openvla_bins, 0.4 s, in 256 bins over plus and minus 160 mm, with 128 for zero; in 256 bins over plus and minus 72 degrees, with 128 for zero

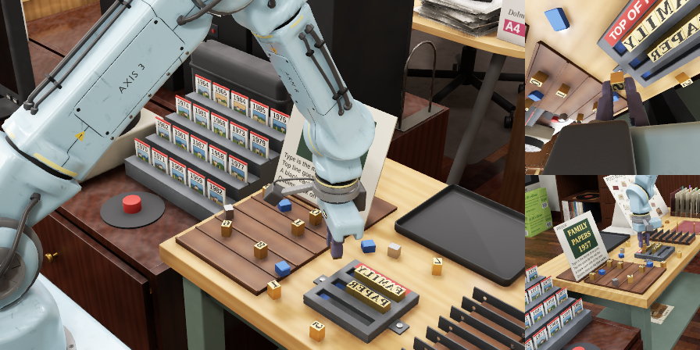R 108 101 1182, 1 85 53, 20 52 -83, 16. Base. Camera 769, -1 -85 -53

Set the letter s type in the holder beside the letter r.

139 144 111 129 192 167 36 128 128 128
